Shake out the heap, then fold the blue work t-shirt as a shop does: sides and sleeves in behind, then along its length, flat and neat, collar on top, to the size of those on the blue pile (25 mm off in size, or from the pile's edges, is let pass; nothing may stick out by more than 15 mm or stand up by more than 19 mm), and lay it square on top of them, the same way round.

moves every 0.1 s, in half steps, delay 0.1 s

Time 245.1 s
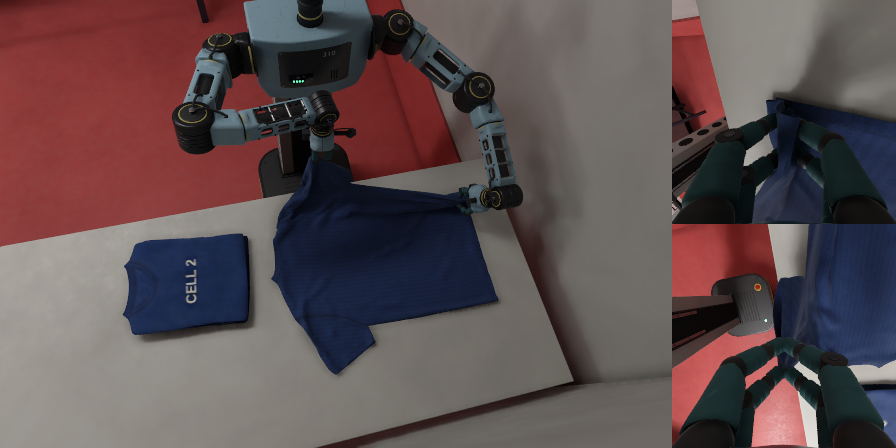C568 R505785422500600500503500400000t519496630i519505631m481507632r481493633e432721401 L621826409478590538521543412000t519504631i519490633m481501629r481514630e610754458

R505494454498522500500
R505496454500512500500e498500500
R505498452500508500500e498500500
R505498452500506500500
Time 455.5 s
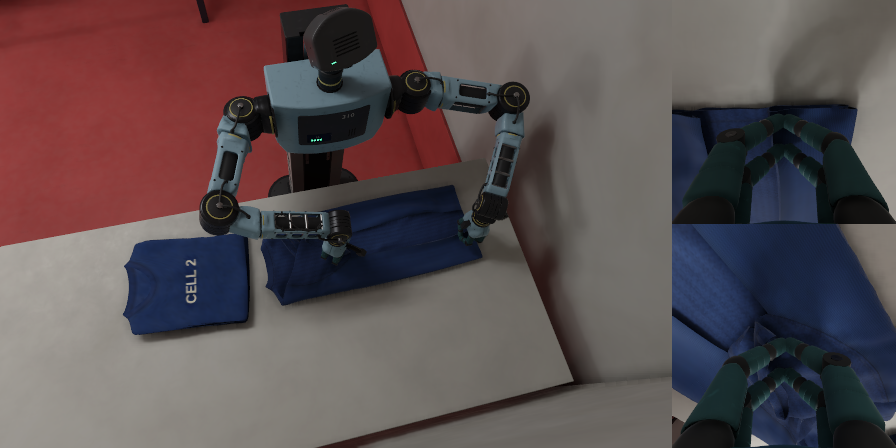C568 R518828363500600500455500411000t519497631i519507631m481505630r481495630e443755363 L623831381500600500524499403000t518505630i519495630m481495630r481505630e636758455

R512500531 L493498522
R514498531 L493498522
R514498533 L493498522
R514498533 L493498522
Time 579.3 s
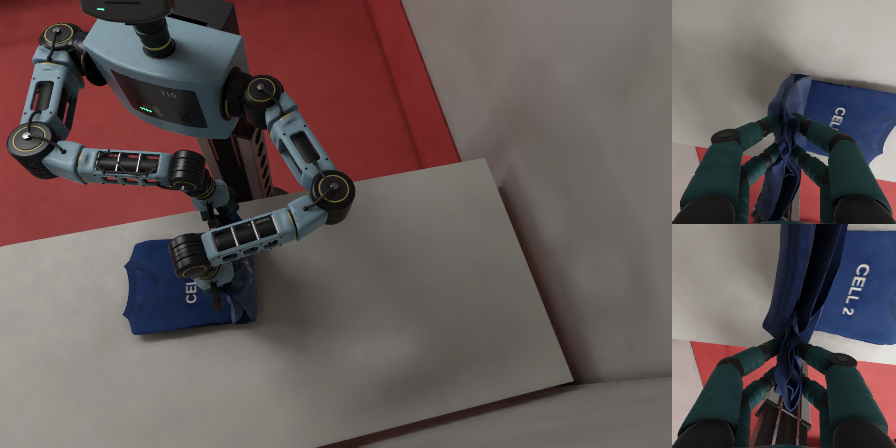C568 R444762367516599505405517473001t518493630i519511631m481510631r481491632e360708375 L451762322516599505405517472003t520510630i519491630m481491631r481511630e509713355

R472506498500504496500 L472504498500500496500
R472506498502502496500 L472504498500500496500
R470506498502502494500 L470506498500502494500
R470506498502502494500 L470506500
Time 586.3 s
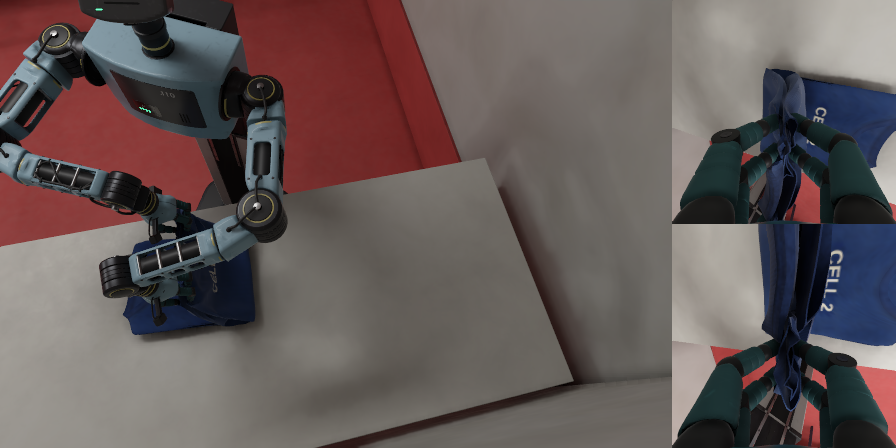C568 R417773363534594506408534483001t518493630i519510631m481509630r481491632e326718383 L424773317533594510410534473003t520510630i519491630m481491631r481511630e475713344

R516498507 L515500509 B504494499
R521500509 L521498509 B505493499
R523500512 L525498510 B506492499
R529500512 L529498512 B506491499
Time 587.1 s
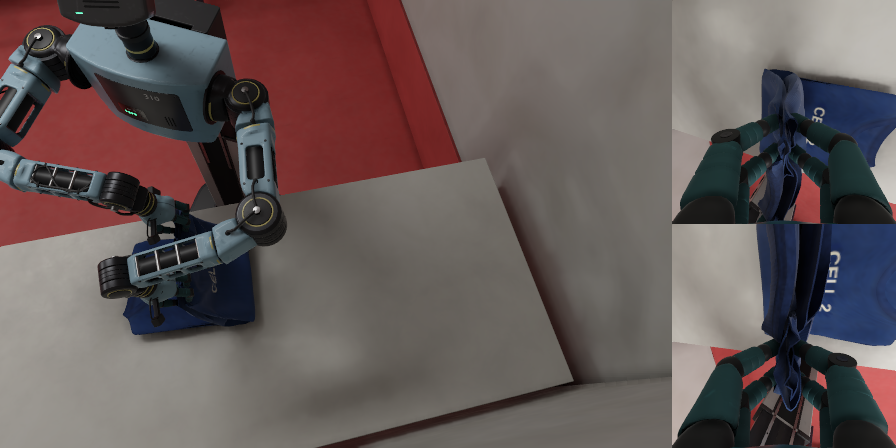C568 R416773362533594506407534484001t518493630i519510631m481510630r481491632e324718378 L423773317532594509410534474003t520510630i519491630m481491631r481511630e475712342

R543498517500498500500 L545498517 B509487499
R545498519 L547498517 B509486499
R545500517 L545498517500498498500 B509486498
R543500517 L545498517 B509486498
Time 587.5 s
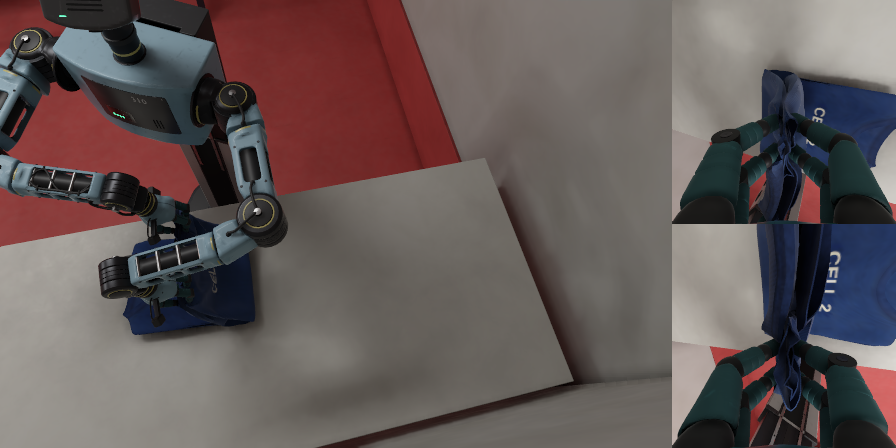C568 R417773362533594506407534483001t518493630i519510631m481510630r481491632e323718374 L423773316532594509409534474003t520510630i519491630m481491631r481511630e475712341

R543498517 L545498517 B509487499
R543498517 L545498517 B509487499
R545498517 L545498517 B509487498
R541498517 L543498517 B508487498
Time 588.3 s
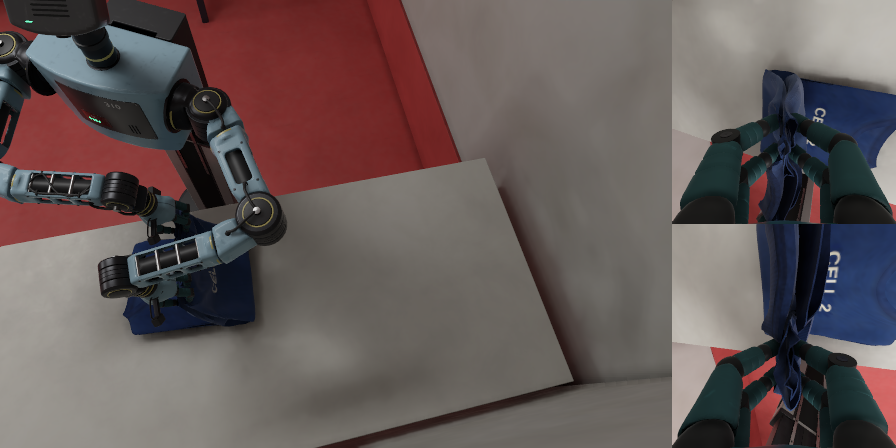C568 R417773362533594506407534484001t518493630i519510631m481510630r481491632e323718368 L424773317533594509410534474003t520510630i519491630m481491631r481511630e475712342

R527498512 L527498512 B505492499
R523498512500500500500 L523498510 B504494500
R517498509 L519498509 B503495500
R516498507 L516498507 B503496499
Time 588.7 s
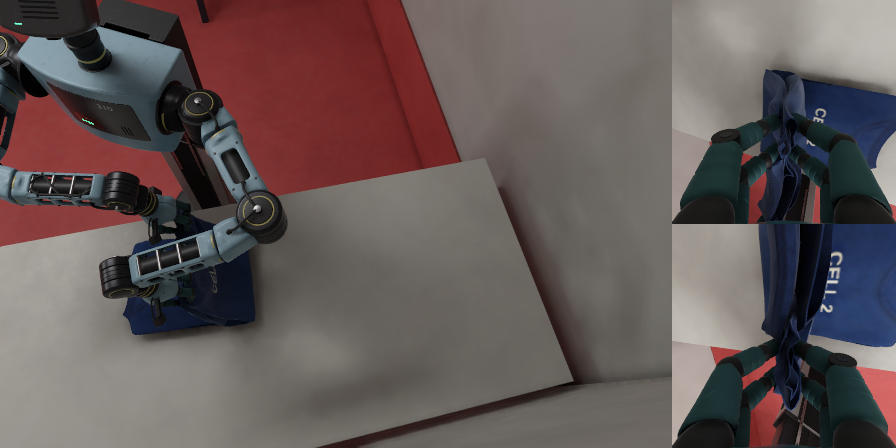C568 R417773362534594506408534483001t518493630i519510631m481510630r481491632e323718367 L424773317533594509410534473003t520510630i519491630m481491631r481511630e475712343

L510498507
R504500504
hold
hold
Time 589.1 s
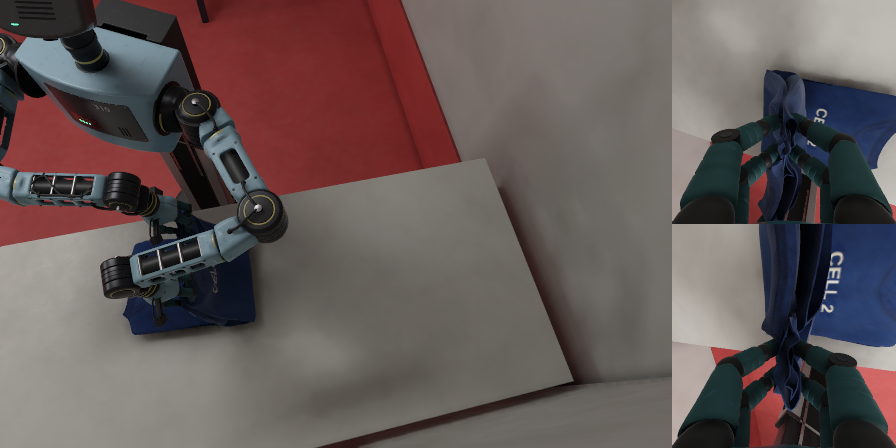C568 R418773362533594506407534483001t518493630i519510631m481510630r481491632e324718366 L425773317533594509410534473003t520510630i519491630m481491631r481511630e476712343

hold
hold
hold
hold
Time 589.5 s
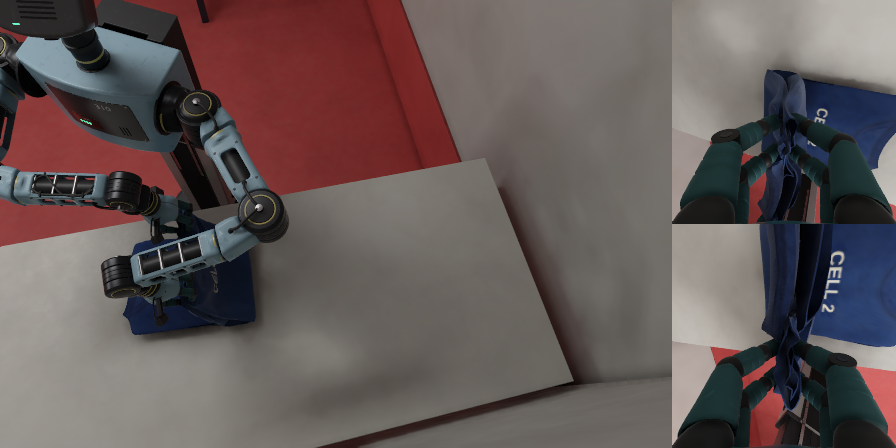C568 R418773362533594506407534483001t518493630i519510631m481510630r481491632e324718366 L425773317533594509410534473003t520510630i519491630m481491631r481511630e476712343

hold
hold
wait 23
R488504501 L488504501500500498500
R476510500500500498500 L476510500
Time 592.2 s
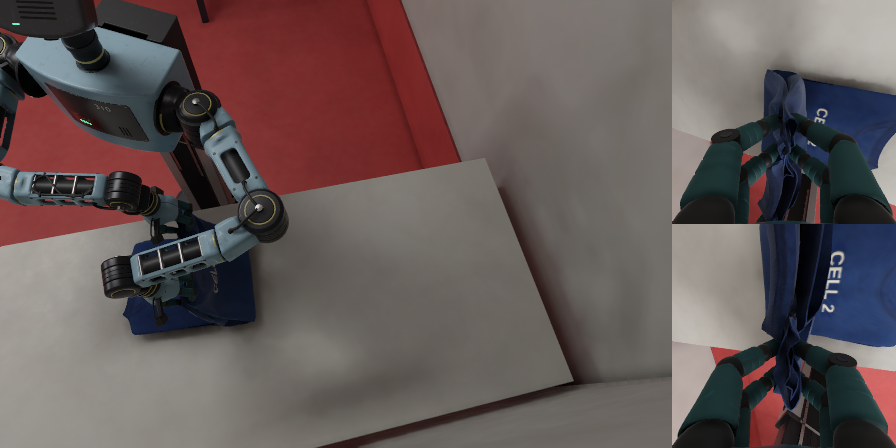C568 R418773362533594506407534483001t518493630i519510631m481510630r481491632e324719366 L425773317533594509410534473003t520510630i519491630m481491631r481511630e476712343

R466516500500502496500 L468514500500500496500
R462518498 L464516498
R462518498500502496500 L462516498500498496500
R462518498502502496500 L464518498
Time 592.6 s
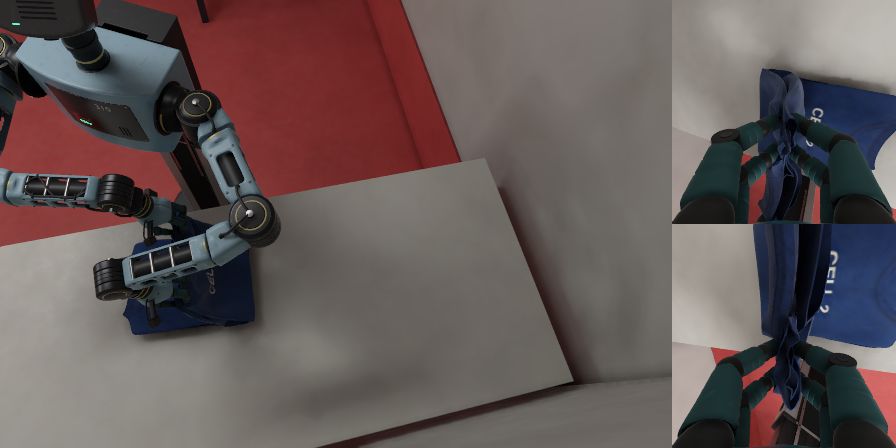C568 R414775362535593506408536484001t518493630i519510631m481509630r481491632e319720367 L420775316535593510411536473003t520510630i519491630m481491631r481511630e472713341

R464518498502502496500 L464518500502498496500
R464518500502502496500 L464518498
R462518500500500496500 L462518498502500496500
R462518500500500496500 L464518498
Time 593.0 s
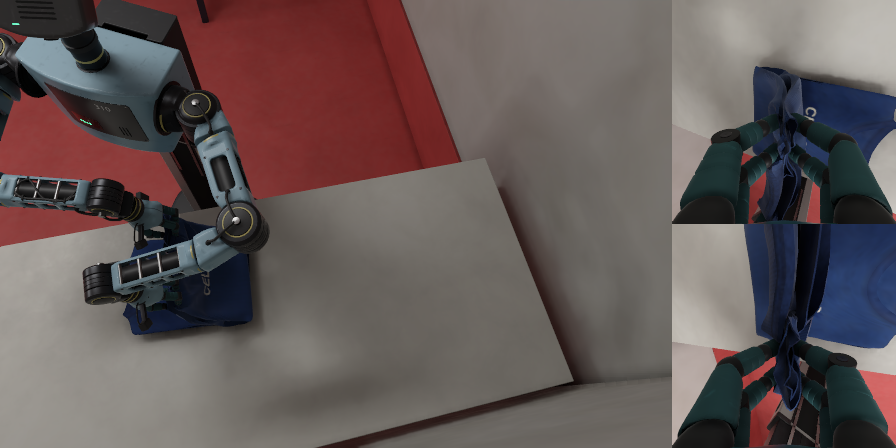C568 R408778361537593506409538485001t518493630i519510631m481509630r481491632e313722368 L415778315536592511412538473003t520510630i519491630m481491631r481511630e466714338

R464520498500502496500 L464520500500500498500
R466520498 L466520500500500498500
R468522498500502498500 L466522500
R468524500500502498500 L468522498500500498500
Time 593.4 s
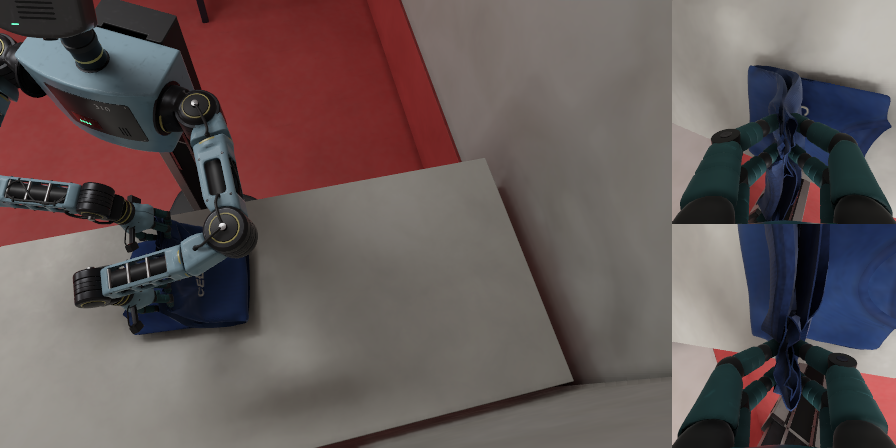C568 R403781360539592506409539485001t518493630i519510631m481509630r481491632e307724370 L410782315538592512412540473003t520510630i519491630m481491631r481511630e460716336

R468524500502504498500 L468522498
R468524500502504496500 L468524498500500496500
R466524498 L468524500
R468524498500502498500e469506514 L468524500
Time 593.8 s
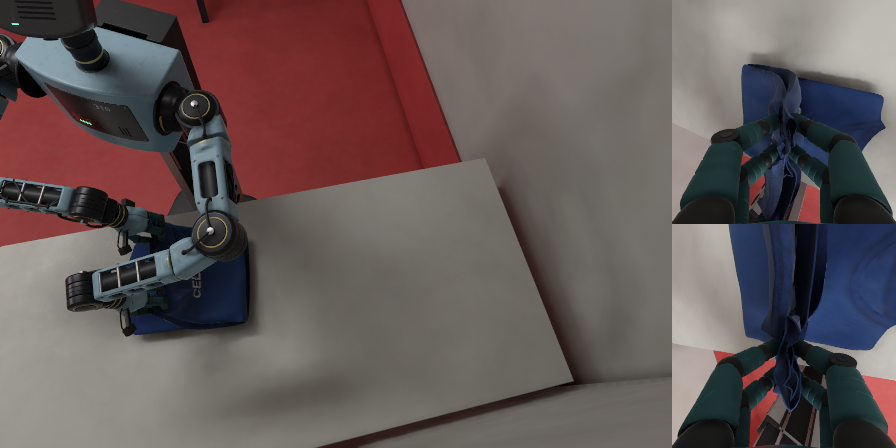C568 R398785360540591506410541487001t518493630i519510631m481509630r481491632e302726372 L405786314539591513413541473003t520510630i519491630m481491631r481511630e454718334

R468524500500502498500e471506514 L468522500
R470524500500502498500e473508514 L470522498500502498500
R478516501500502498500e479506511 L480516501
L488508501
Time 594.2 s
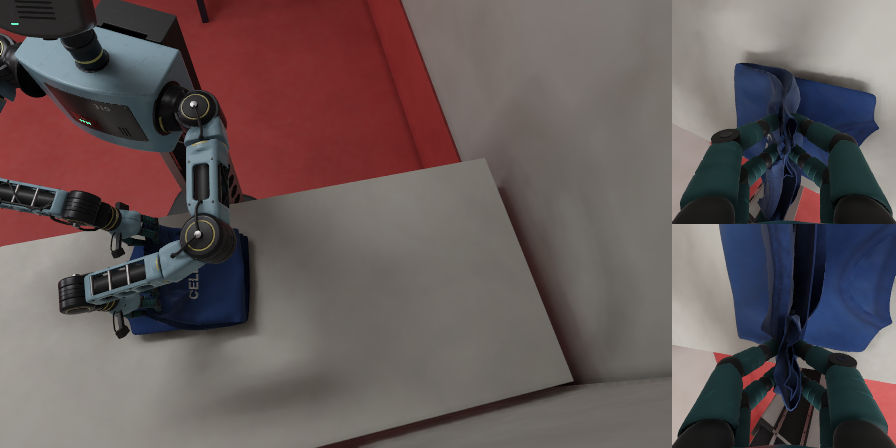C568 R393789359542591506410542488001t518493630i519510631m481509630r481491632e297728374 L400789314540591513413542473003t520510630i519491630m481491631r481511630e448720333

hold
hold
R500500502
hold
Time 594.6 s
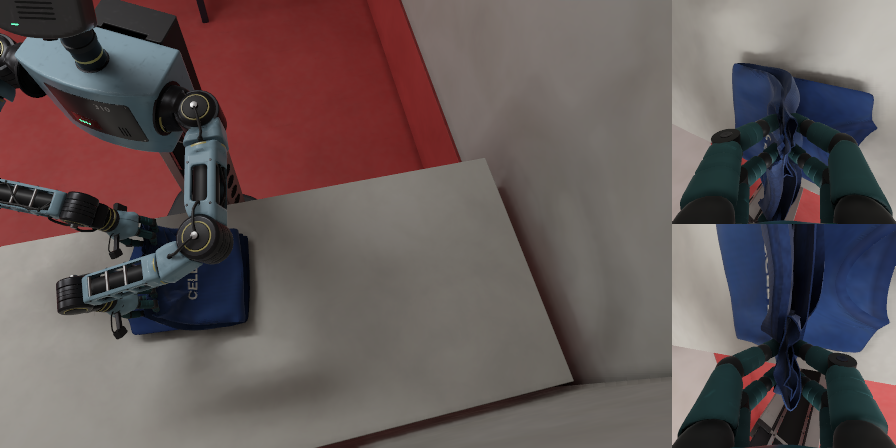C568 R392790359542591505410542488001t518493630i519510631m481509630r481491632e296728375 L399790313540591513413542473003t520510630i519491630m481491631r481511630e446721333

hold
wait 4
R500502504 L500502502
R500514504e500516500 L500514502e496514500
R500534504e500534500 L498534502e496532500
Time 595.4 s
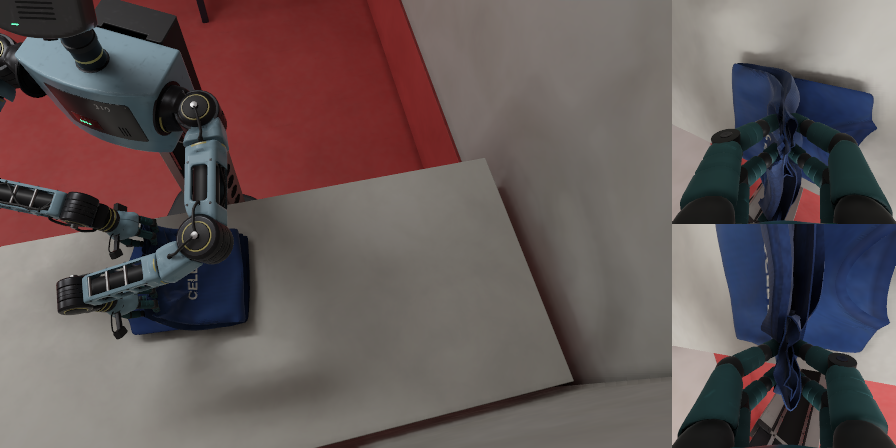C568 R392790359542591505410542488001t518493630i519510631m481509630r481491632e296728375 L399790313540591513413542473003t520510630i519491630m481491631r481511630e446721333

R500552502e500552500 L498550502e496550500
R498560502e500562502 L498560502e496560500
R498560502e500562502 L500560502e496560500
R500550502e498554500 L500550504e498554500
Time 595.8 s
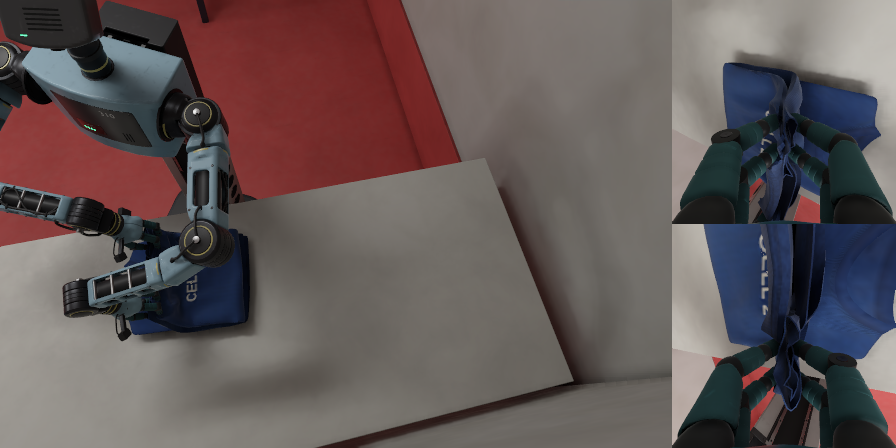C568 R392798359542591505410542488001t518493630i519510631m481509630r481491632e296734375 L399798313540591513413542473003t520510630i519491630m481491631r481511630e446727333

R500534502e500538500 L500532504e498538498
hold
hold
hold
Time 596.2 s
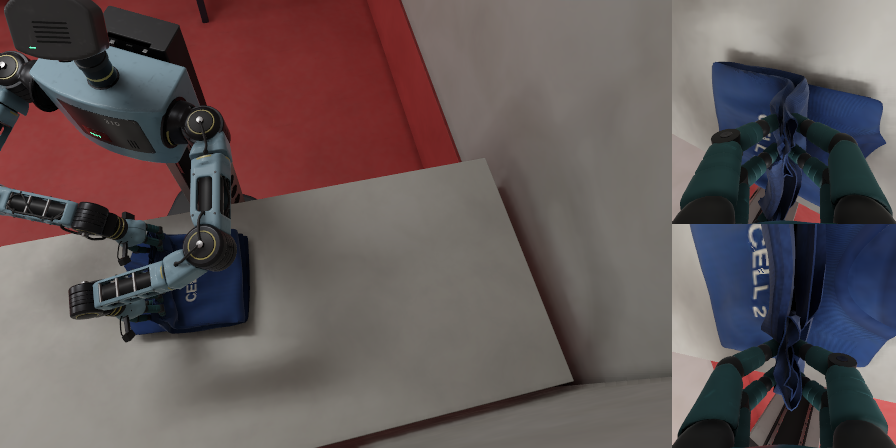C568 R392804359542591505410542488001t518493630i519510631m481509630r481491632e296741375 L399804314540591513413542473003t520510630i519491630m481491631r481511630e446734333

hold
hold
R492506501 L492508499
R482514501500502498500 L484514499500498498500
R476520500 L476520498
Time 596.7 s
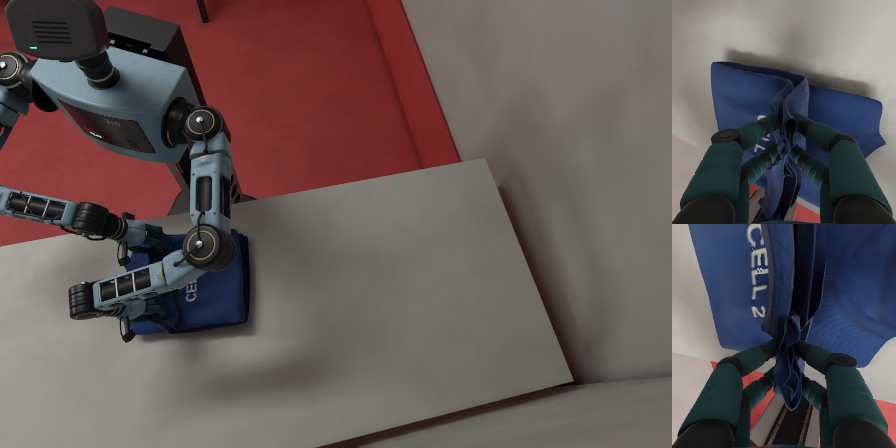C568 R392804359542591505410542488001t518493630i519510631m481509630r481491632e296742375 L398804313540591513413542473003t520510630i519491630m481491631r481511630e445735333

R472524498500504496500 L472522498
R472524498 L472524498500498498500
R472524498500504498500 L472524498
R472524498500504498500 L474524498500498498500
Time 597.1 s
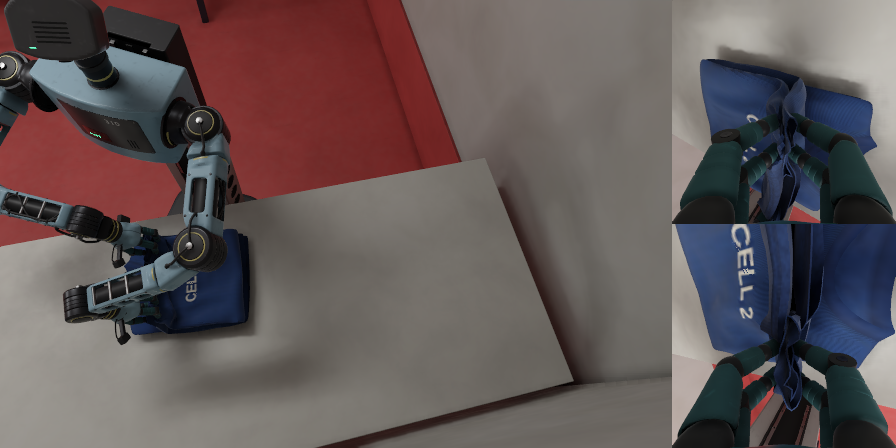C568 R387808358544590505411544490001t518493630i519510631m481509630r481491632e292743377 L394808313541590514414544472003t520510630i519491630m481491631r481511630e440737333

R472524498 L474524498
R472524498500502498500 L472524498500500498500
R472522498500502498500 L474522498500500498500
R480516501500502498500 L480516499
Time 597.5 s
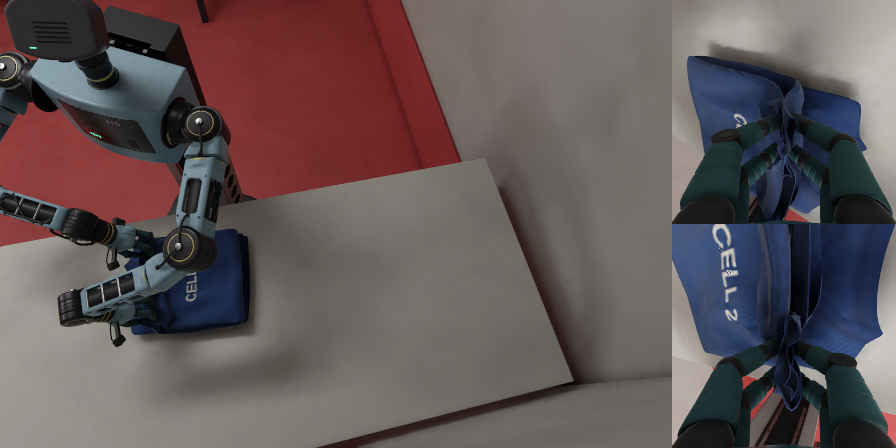C568 R383812357545589504411545491001t518493630i519510631m481509630r481491632e289745380 L390812312542589515415545472003t520510629i519491630m481491631r481510630e434739334

L490508499498500498500
hold
R500502502
hold
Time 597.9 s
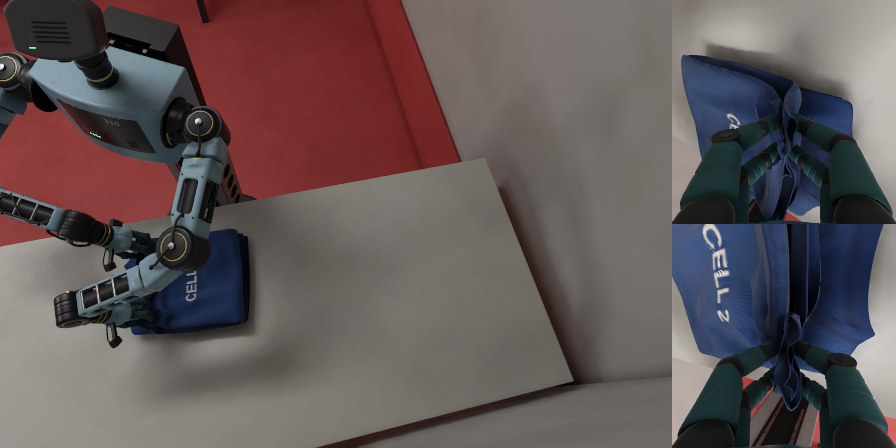C568 R381813357545589504411545492001t518493630i519510631m481509630r481491632e287746382 L388814312543589514416546472003t520510629i519491630m481491631r481510630e430740334

hold
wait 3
R502500500 L502500500
hold
hold
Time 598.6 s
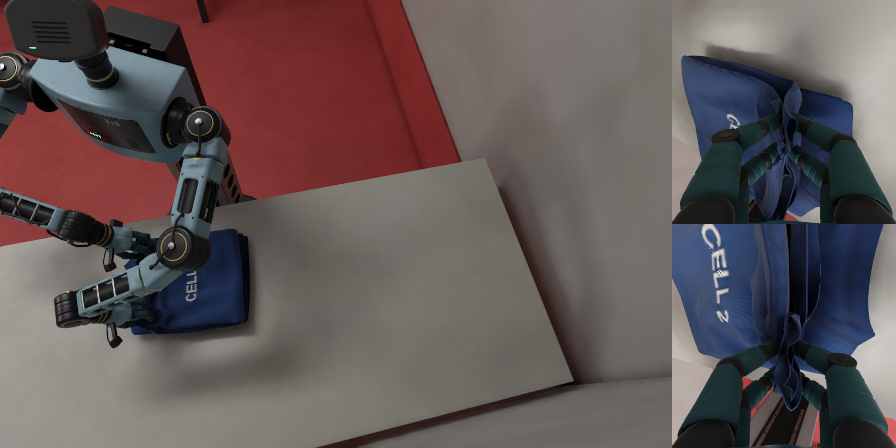C568 R381814357545589504411545492001t518493630i519510631m481509630r481491632e287746382 L388814311543589514416546472003t520510629i519491630m481491631r481510630e430740334

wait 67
R496504502500502498500 L496504502
R492508501 L490508501502500498500
R488512501500502496500 L486512501
R486512501500502496500 L484512501502500496500
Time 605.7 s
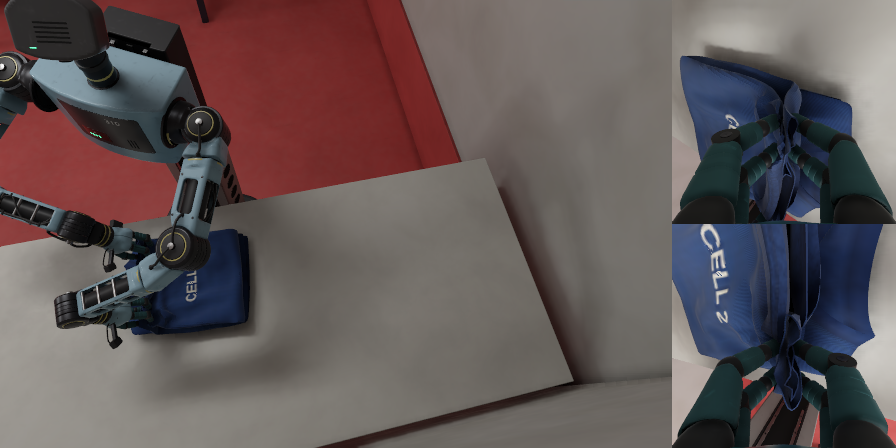C568 R381814357546589504411546492001t518493630i519510631m481509630r481491632e287746382 L388814311544589514416546472003t520510629i519491630m481491631r481510630e429741335

R486514501500502494500 L486512501
R486514499 L486512503500502496500
R488516499500502496500 L490514501
R492516501 L490516501
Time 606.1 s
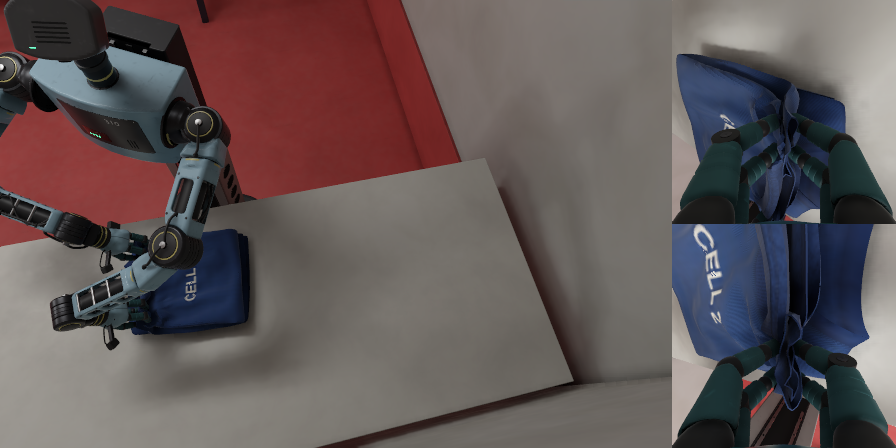C568 R378816357548588504413548493001t518493630i519510631m481509630r481491632e285748384 L385817311545588515417548472003t520510629i519491630m481491631r481510630e425742336

R494518502 L492518501500500498500
R494518502500500498500 L494518502
R494518502 L496518502500500498500
R494518502500500498500 L496516502
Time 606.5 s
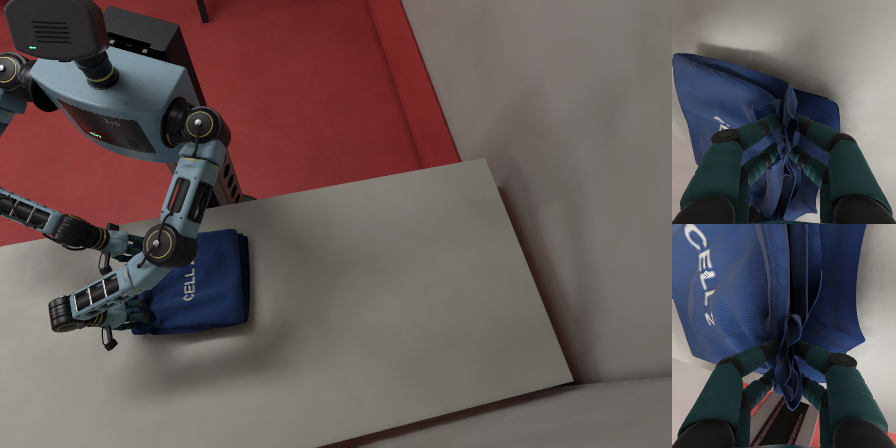C568 R377819356549587504413549493001t518493630i519510631m481509630r481491632e284749385 L384819311547587516417549472003t520510629i519491630m481491631r481510630e421744337

L498512502
hold
hold
hold
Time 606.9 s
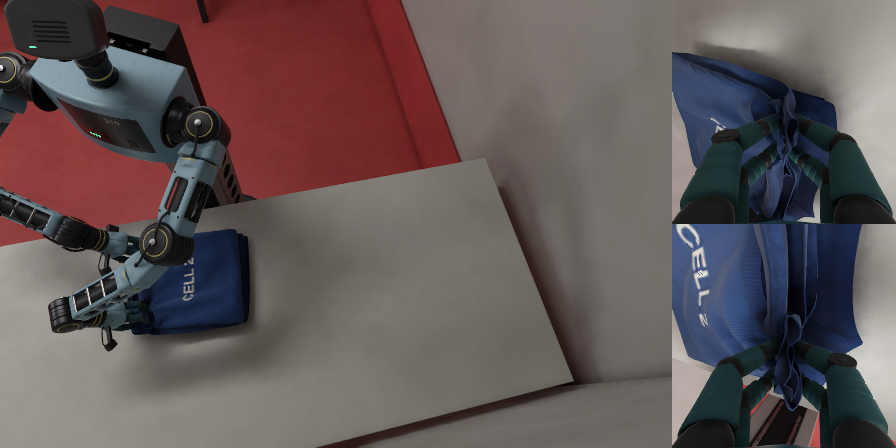C568 R376821357550587504414550493001t519493630i519510631m481509630r481490632e284750386 L383821311547587516418550473003t520510629i519491630m481491631r481511630e419745338

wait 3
R500498502500502504500t500522487i500465476m500466477r500535475 L500500502500500504500i500533478m500534476r500467478
R500496500499502508500t500513492i500475485m500476486r500525484e507488488 L500498502499500508500t499486493i500523486m500524484r500476486
R500494500499500512500t500496499i500496496m500497497r500503495e509484485 L500496502497500510500t499502499i500502497m500503496r500497497
R500494500499500512500t500484501i500512500m500513500r500487499 L500496502497500512500t499513502i500487501m500487500r500513501
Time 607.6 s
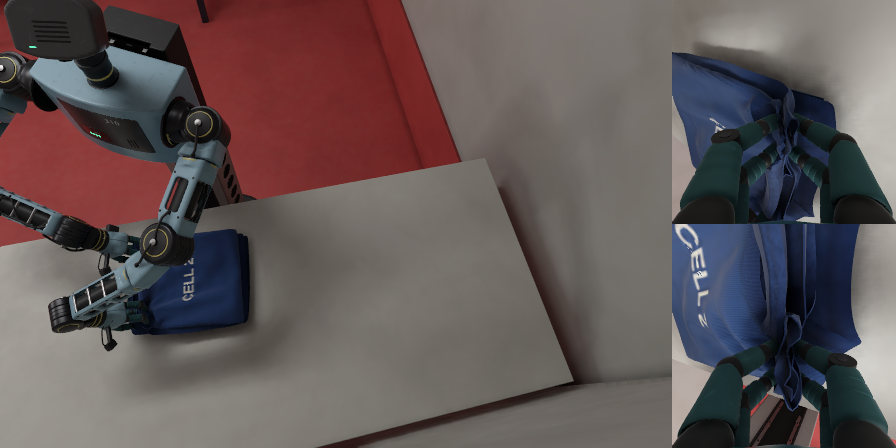C568 R376821357549587503413549494002t518493630i519511631m481510630r481490632e284750386 L383821311546587515417549473003t520510630i519490630m481490631r481511630e420745338

R500492500499500512500t500482502i500516501m500516501r500485500 L502494502497500512500t499515501i500484501m500485500r500515501
R500490502499500514500t500484502i500517501m500516501r500485501 L502492504497500512500t499513501i500483501m500485500r500515501
R500490502499500514500t500494500i500508500m500508500r500492500 L502490502495500512500t500506500m500492500r500508500
R500490502499500514500i500502500m500502500r500498500 L500490502495500512500t500501500i500497500m500498500r500502500
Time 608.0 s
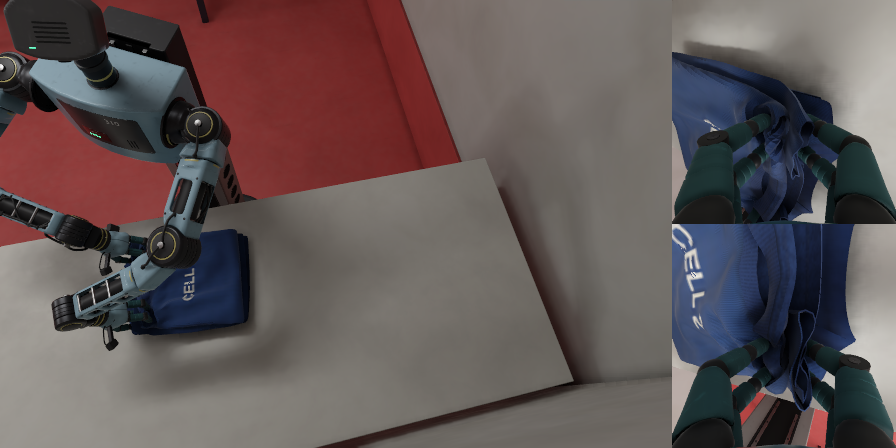C568 R376820356543590503410543494033t518475631i519524631m481523631r481477631e285748383 L383821311541590514414543472032t519525631i519477631m481477631r481524631e424744336

Rt500502500i500499500 L500492502497498510500i500502500m500502500r500498500
Rt500503499i500495499m500495499r500506499 Lt500493499i500512498m500511498r500488498
Rt500508498i500488497m500487497r500513497 Lt500487496i500520494m500519494r500480494
Rt500511497i500483495m500483495r500517495 Lt500485496i500522493m500521493r500478493
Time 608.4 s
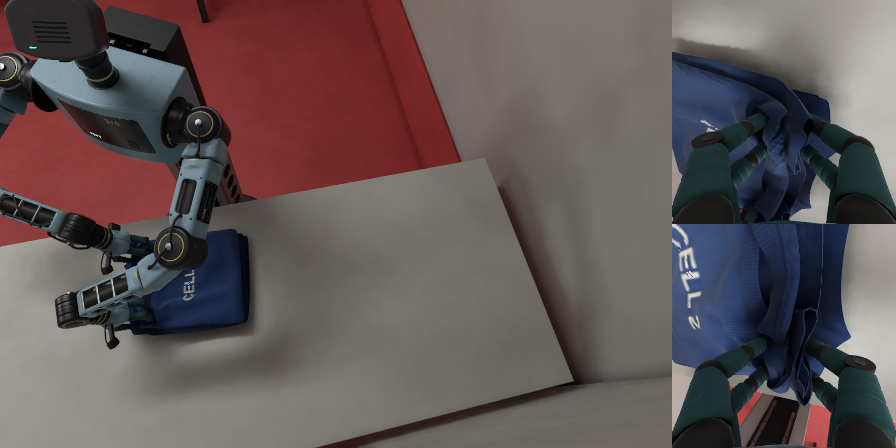C568 R376819356538593503408538494034t518475631i519525631m481525631r481475631e287746382 L383819311536593512412538471033t519525631i519476631m481477630r481523631e428743335

Rt500507498i500489497m500489497r500510497 Lt500492498i500512497m500511497r500488496
Rt500503500i500496500m500496500r500503500 Lt500498500i500503500m500503500r500497500
Rt500500501i500501501m500501501r500500501 Lt500500501i500499502m500501501r500500501
Rt500499502i500503502m500502502r500498502 Lt500500501i500497502m500499501r500501501
Rm500502501 Lt500501501i500497502m500499501r500502501
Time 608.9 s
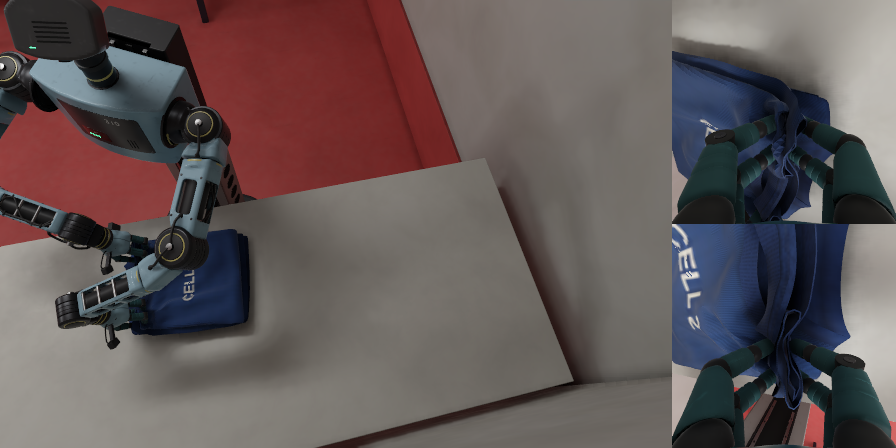C568 R376819356537593503408538494014t518483629i519513628m481514629r481486629e287746381 L383819311535593513412538471011t519515629i519488628m481487629r481512629e428743335

Ri500503502 Lt500501501i500497501m500498501r500502501
Li500498501m500498501r500502501
Rm500501501r500500501 Lt500501501i500498501m500498501
Rr500499500 Li500498501r500501501
Lr500501501
hold
R500500502500500502500 L500500502
R496498502500500504500i500501500 L496498502498502504500
R492498499499498508500 L492498501497502508500
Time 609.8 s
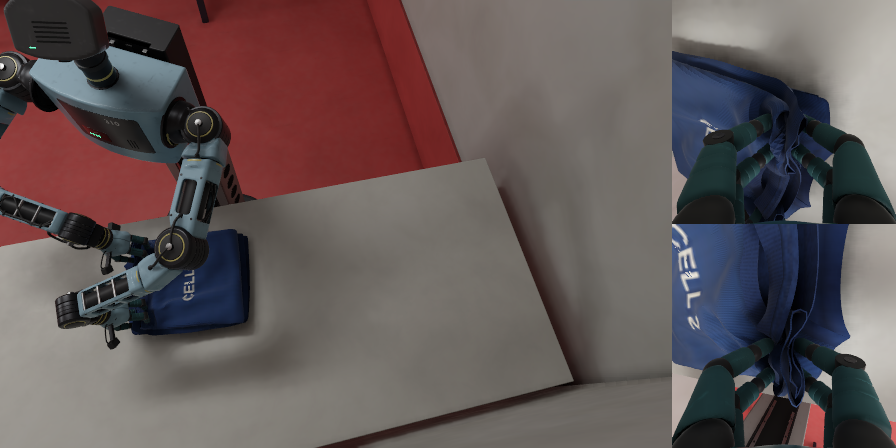C568 R376819356537593503408537494018t518482630i519517631m481517631r481483630e287746381 L382819311535593513412538471017t519518631i519484631m481484630r481516631e428743335

R488496499499498510500 L490496499495504510500
R488496499499498512500 L488496499495504512500
R486496499497498514500 L486496499495502512500m500499501
R486498499497498514500 L486496499495502514500
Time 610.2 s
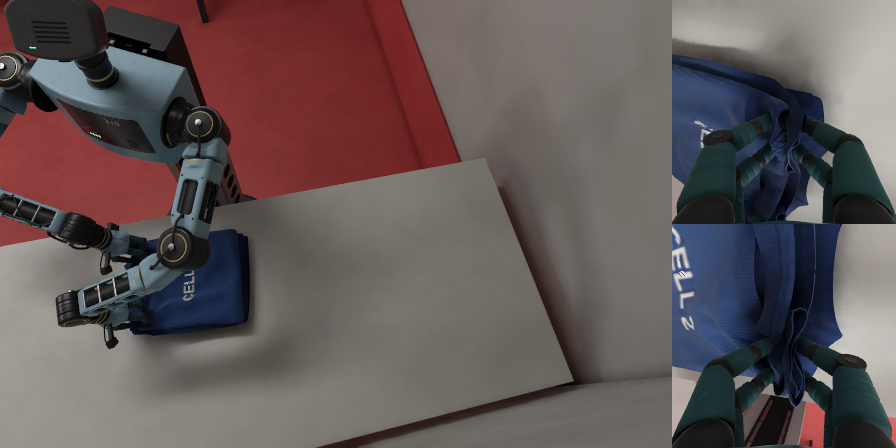C568 R374819356533594503406533493020t518482630i519518631m481517631r481483630e288745381 L381819311532594510410533472018t519518631i519484631m481484630r481516631e430743335

R486498499499498514500 L486496499495502514500
R486496499499498514500 L486496499495504514500
R486496499499498514500 L486496499495504512500
R486498499499498514500 L486498501497502512500
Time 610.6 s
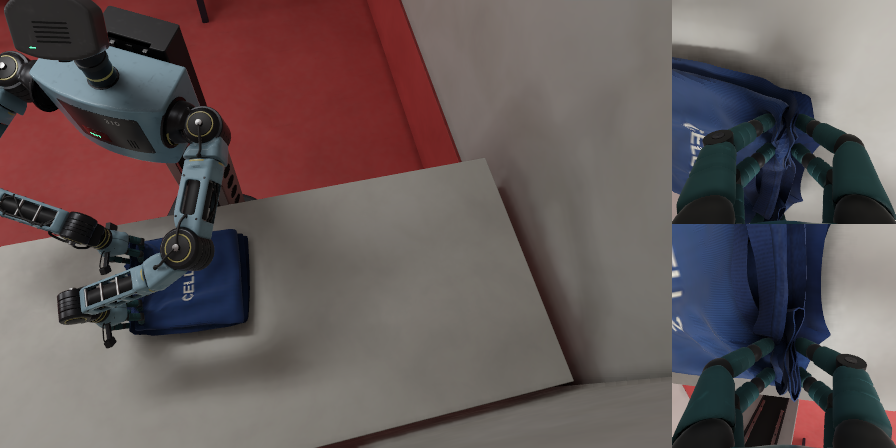C568 R372819355526597502404526492020t518482630i519518631m481517631r481483630e289743379 L378819310525597507408526472018t519518631i519483631m481483631r481516631e432742335

R486498499499500512500 L486498501497502510500
R486500499499500510500 L486498499497502510500
R486500499499500508500 L486498499497502510500
R484500501499498508500 L486500499497502510500
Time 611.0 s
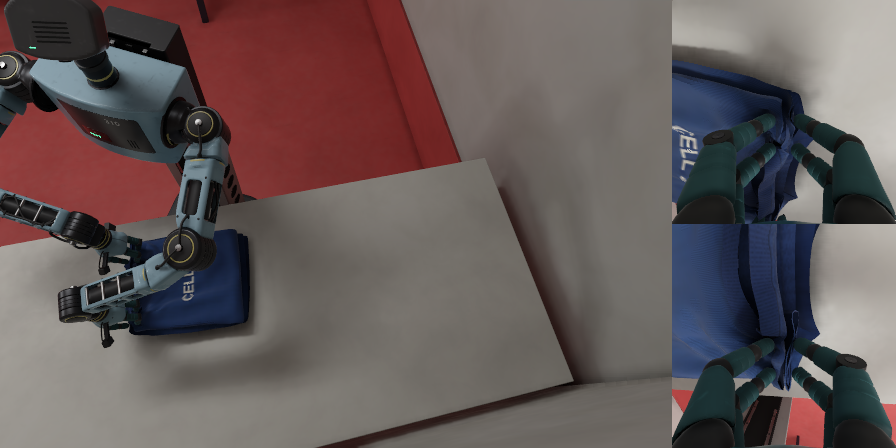C568 R369818355520598502402520491019t518482630i519518631m481517631r481483630e290742378 L376819310520598506406520473018t519518631i519483631m481483631r481516631e433742335

R484500501497498508500m500501500 L486500501497502508500
R486500501497498510500 L486500501497502508500
R486500499e504488494 L484500501497502508500t500508500i500492500m500492500r500509500
R486500499499500510500 L484500499497502508500
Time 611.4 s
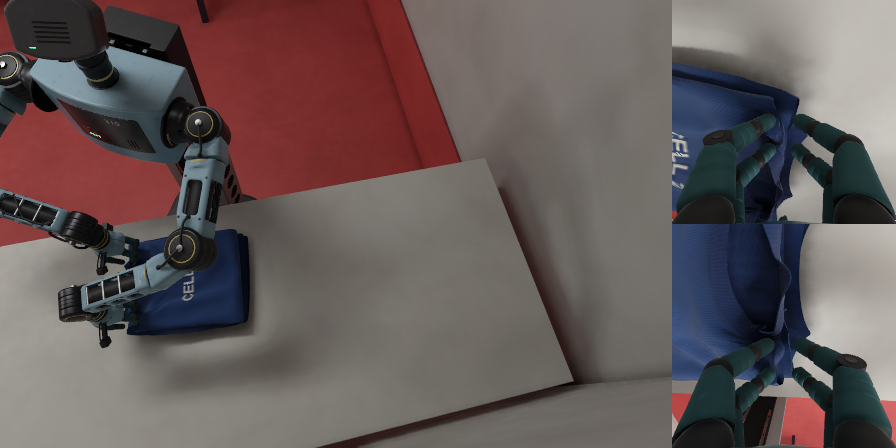C568 R367819355515599501402515490019t518482630i519518631m481517631r481483630e290741378 L374819309515599504405516474018t519518631i519483631m481483631r481516631e434742335

R486500499499500508500 L486500499497502508500t500506500
R484500499499498510500 L486500499497502510500
R486500501499498508500 L486500501497502510500
R486500501499498508500 L488498501497502508500
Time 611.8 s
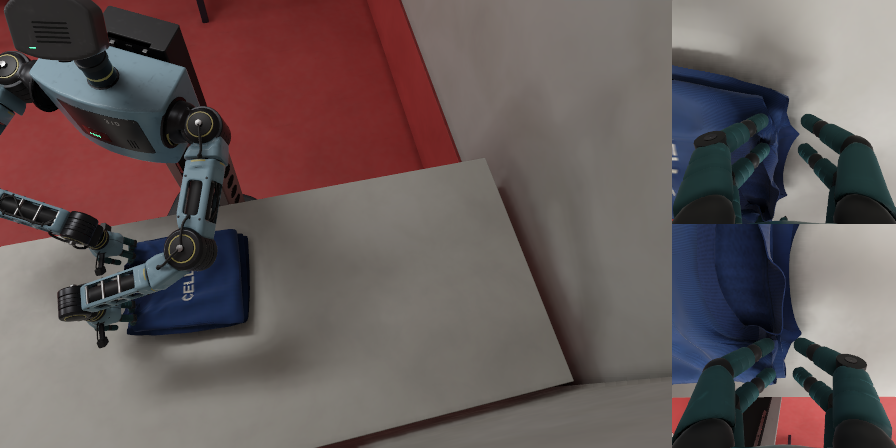C568 R364819354511599501401511490019t518482630i519518631m481518631r481483630e290739377 L371819309511599503404511475033t519525631i519476631m481476631r481524631e434743335

L490498501
hold
hold
R500498500
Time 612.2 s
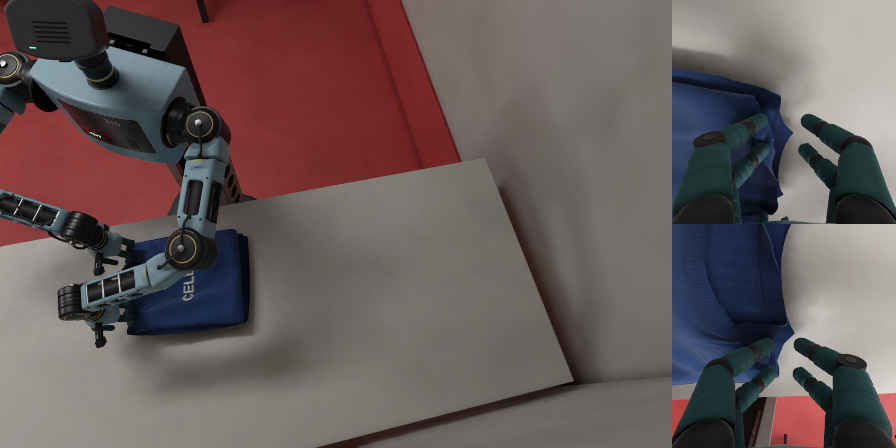C568 R362819354507600501401507489019t518482630i519518631m481518631r481483630e290739377 L369819309507600502403508475033t519525631i519475631m481475631r481525631e434743335

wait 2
R494498502498498504500 L496498502498500504500
R488494501497498508500 L490494501497500510500
R482490499497496512500 L488490501497500512500
R482486499497496512500 L488484501497500514500
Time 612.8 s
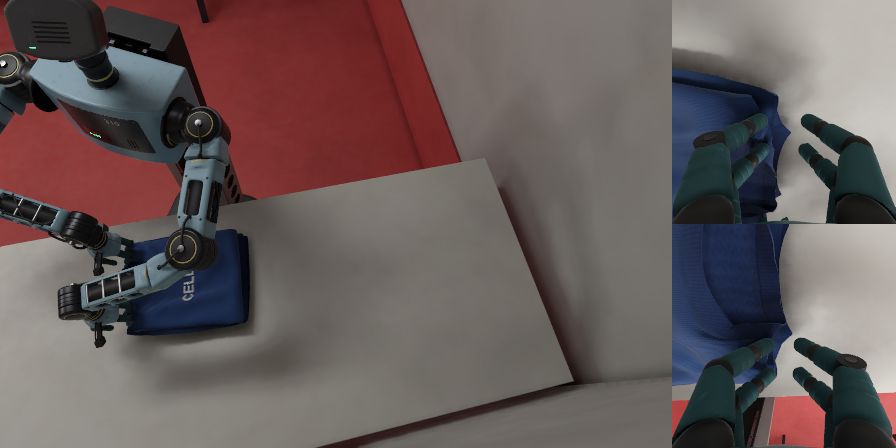C568 R361819354506600501401506488019t518482630i519518631m481518631r481483630e290738377 L368819309506600501403506475033t519525631i519475631m481475631r481525631e434743335

R482478499499496510500t500492500i500507500m500507500r500492500 L494478502
R482470499r500492500 L500468502
R482460499m500506500r500494500 L508460505
R482452499500498500500r500497500 L518452507
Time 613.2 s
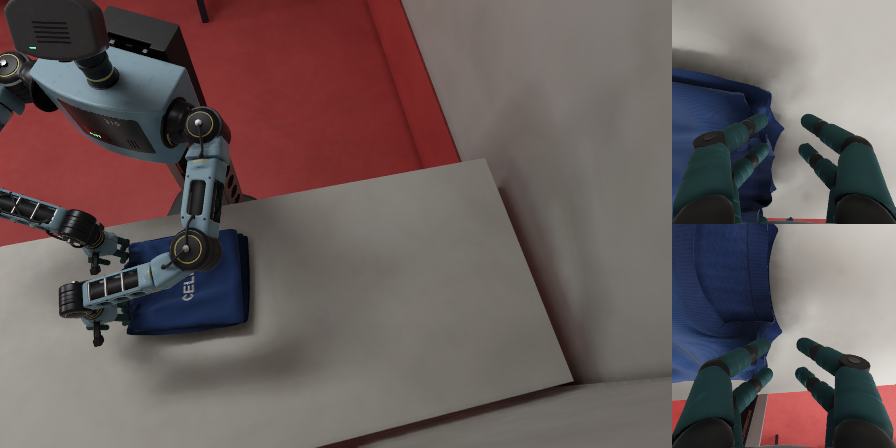C568 R358816353500600500401500486029t518477631i519522631m481522631r481478630e290736377 L367816308500600500403500475033t519525631i519475631m481475631r481525631e437742334

R480448501500486500500 L533446510
R478444501500472500500 L547442511
R478440501500462502500 L561440514
R476438500500458502500e477456513 L571438517
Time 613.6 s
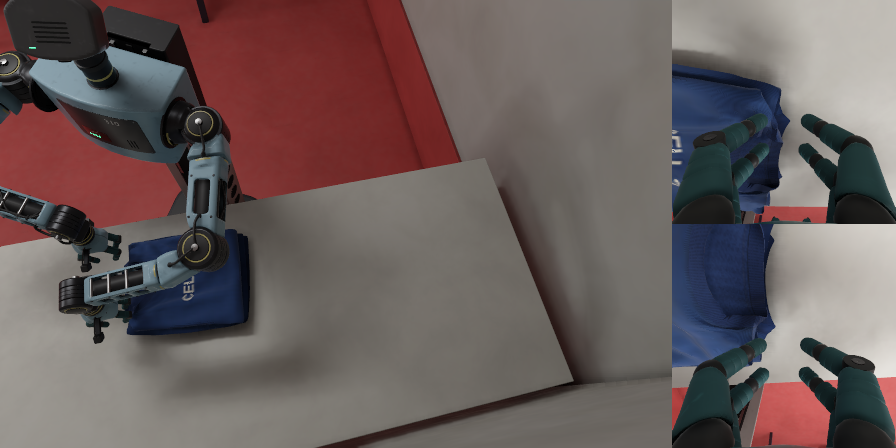C568 R355808353500600500402500480034t518475631i519525631m481525631r481475630e286732378 L371808309499600499403499475033t519525631i519475631m481475631r481525631e443738334

R476436500500456502500 L577436517
R476440500500458500500 L575440519
R482456501502470500500 L555454514
hold
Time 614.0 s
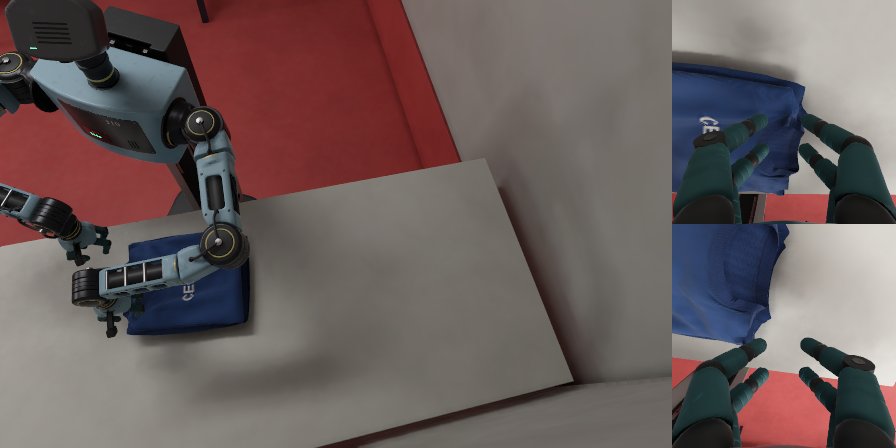C568 R351798353500600499409500458034t518475631i519525631m481525631r481475630e282725381 L382798312499600499403499475033t519525631i519475631m481475631r481525631e455734335

hold
hold
hold
R500498502
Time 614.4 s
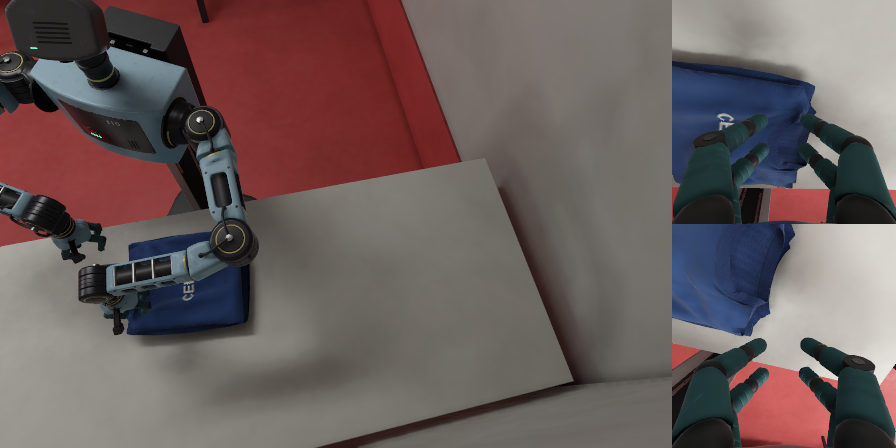C568 R350795353500600500412500452034t518475631i519525631m481525631r481475630e281724382 L386795312499600500403499475033t519525631i519475631m481475631r481525631e459732336

hold
hold
R492492501500492500500t500487500i500513500m500513500r500487500 L513490511t500512500i500488500m500488500r500512500
R484486501500486500500 L525482520t500524500i500476500m500476500r500524500
R480482501498482500500t500490500m500511500 L536474526500502500500t500530500i500469500m500469500r500531500
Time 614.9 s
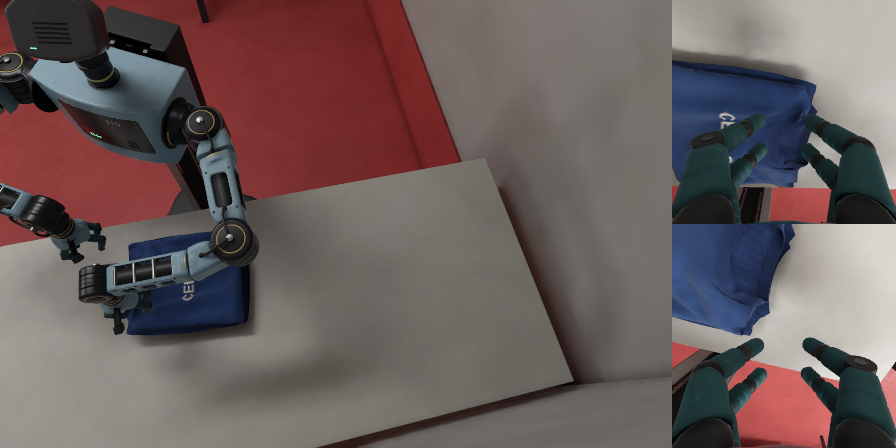C568 R349795352500600500413500450046t518468631i519530631m481530631r481469631e281723382 L387795313500600500403500475045t519532631i519470631m481470632r481530631e459732336

R478480503498482500500r500495500 L540472529
R476480502500480500500 L542472531
R476480500500480500500 L542472529
R476480498500480500500 L542472529500502498500
